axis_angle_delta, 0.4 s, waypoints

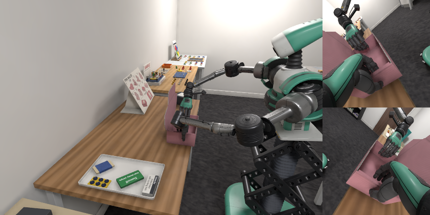R 546 -108 840, 0 15 -99, 0 99 15, 32, tips 15 23 124, 21 70 126, 4 70 125, -12 70 121, -27 73 109. L 538 102 831, -3 -16 -99, 3 99 -16, 31, tips 15 -24 125, 21 -70 125, 4 -70 125, -12 -71 121, -28 -73 109. Base. Camera 439 1086 1437, 21 -89 -40, -97 -24 1

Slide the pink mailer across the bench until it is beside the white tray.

right position: 0.0 0.1 0.0; rotation: 0.84 0.51 0.16 0.2; gripper: 1.7; thumb: 0.1 0.7 -0.2; index: 0.0 0.0 0.0; middle: 0.0 0.0 -0.1; ring: 0.0 0.0 0.0; little: 0.0 0.1 0.0
left position: 0.0 -0.2 0.0; rotation: -0.92 -0.16 -0.35 0.1; gripper: 1.5; thumb: 0.0 -0.7 -0.1; index: 0.0 0.0 0.0; middle: 0.0 0.0 0.0; ring: 0.0 0.0 0.0; little: 0.0 0.0 0.0
base: 1.3 1.0 0.0
